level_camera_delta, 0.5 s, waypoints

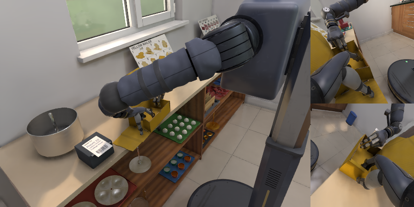R -22 613 999, -10 99 -8, -49 -11 -87, 14, tips 17 35 124, 23 64 124, 6 65 124, -10 44 56, -22 41 53. L -83 618 812, 42 90 -6, -57 21 -80, 96, tips 15 12 123, 23 -97 126, 6 -106 125, -11 -40 66, -24 -39 60. Base. Camera 1433, -4 52 85, 100 8 0

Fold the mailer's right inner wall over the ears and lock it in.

R501525492483500500526t496484498i500512501m500511500r499502523l501497505 L502511496498501498500t500500499i502500500m500500499r501501502l500501500 B500500500
